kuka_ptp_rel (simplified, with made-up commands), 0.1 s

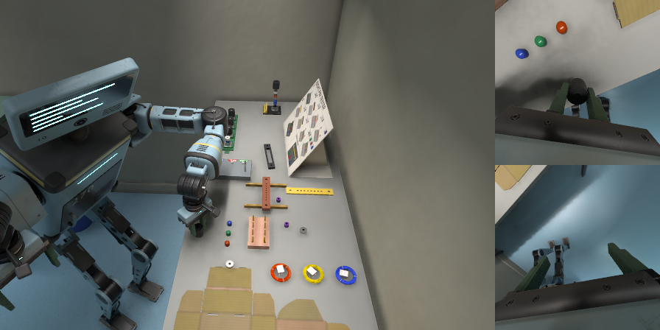R joints 33 116 23 125 126 -94 41, 341 -364 278, 0 0 -100, 0 -100 0, 110. L joints 122 26 -96 105 90 -84 62, 476 78 53, 0 0 -100, -28 -96 0, 33. Torso joints 358. Base. Camera 968 -504 983, -35 68 -65, 89 45 0

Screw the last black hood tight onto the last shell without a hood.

R: PTP_REL {A1 0.25, A2 0.08, A3 0.14, A4 -0.16, A5 0.21, A6 -0.23, A7 -0.06}
L: PTP_REL {A1 1.61, A2 1.29, A3 0.51, A4 1.06, A5 1.47, A6 -0.84, A7 2.09}
L: GRIP(30.1)
SET_torso({t1 -1.9})
